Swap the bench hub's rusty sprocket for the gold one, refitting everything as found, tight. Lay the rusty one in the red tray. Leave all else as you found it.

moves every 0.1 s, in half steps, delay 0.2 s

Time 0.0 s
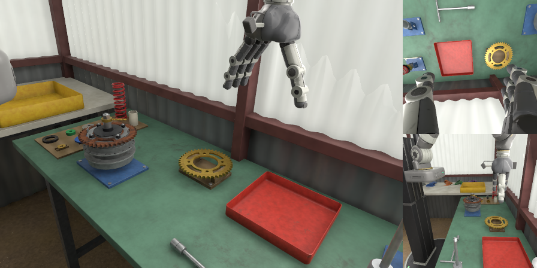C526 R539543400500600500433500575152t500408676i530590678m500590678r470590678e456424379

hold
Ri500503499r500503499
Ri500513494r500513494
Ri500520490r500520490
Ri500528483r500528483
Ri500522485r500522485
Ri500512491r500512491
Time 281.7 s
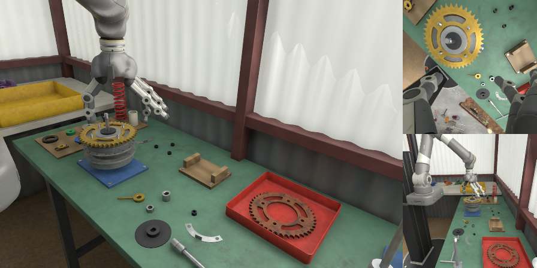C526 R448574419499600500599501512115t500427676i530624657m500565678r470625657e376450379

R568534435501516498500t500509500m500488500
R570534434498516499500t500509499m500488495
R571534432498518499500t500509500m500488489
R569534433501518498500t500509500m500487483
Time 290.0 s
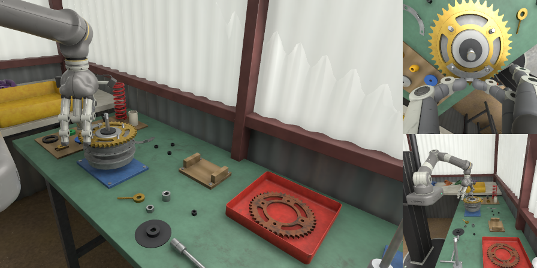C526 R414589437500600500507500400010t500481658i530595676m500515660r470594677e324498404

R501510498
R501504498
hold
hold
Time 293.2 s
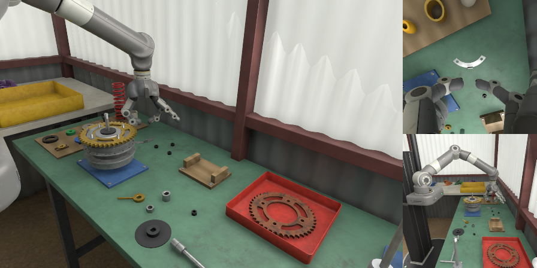C526 R449608484500600499589501545023t500475658i530624657m500522661r470625657e381492429

R498512499502494501500
R499502497
hold
hold
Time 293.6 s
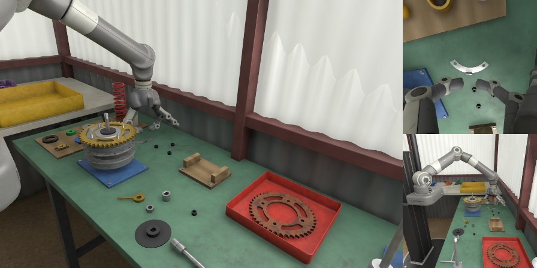C526 R450615484500600500583500556023t500475658i530624657m500522661r470625657e384495431

hold
R501516498500502500500
R501530498
R503534499
R500530500
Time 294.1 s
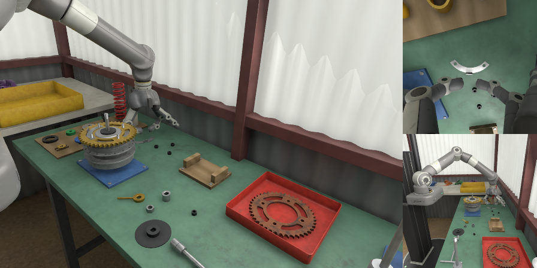C526 R449616484500600500583500556023t500475658i530625657m500522661r470625657e384495431

R498524499
R500518500
hold
hold
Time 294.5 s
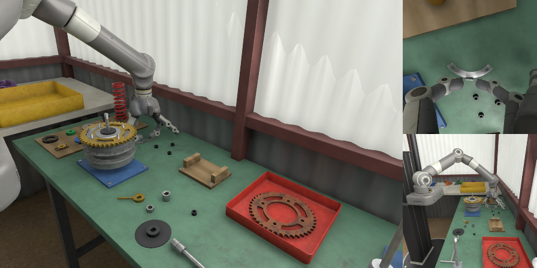C526 R449623484500600500583500555023t500475658i530625657m500522661r470625657e385499433

hold
hold
Rt500504500m500495499
Rt500505500m500494499
Rt500505500
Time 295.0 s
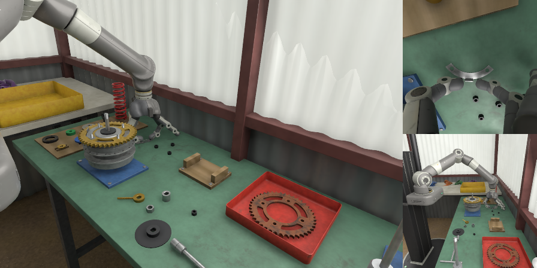C526 R450624484500600500583500555023t500475658i530625657m500522661r470625657e386500433

Rt500504500m500495500
Rt500503500m500495500
Rt500503500m500495500
Rt500499500m500499500
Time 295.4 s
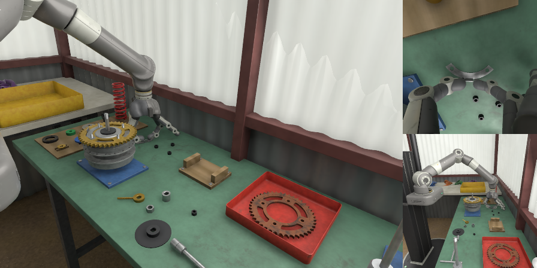C526 R450624484500600500583500555014t500480658i530625657m500517660r470625657e386500433

Rt500502498i500498502m500496497r500497502
Rt500505496i500494505m500491494r500493506
Rt500507496i500493506m500489494r500493506
R500498500i500492506r500492506
R500486500t500508496i500492506m500488494r500492506
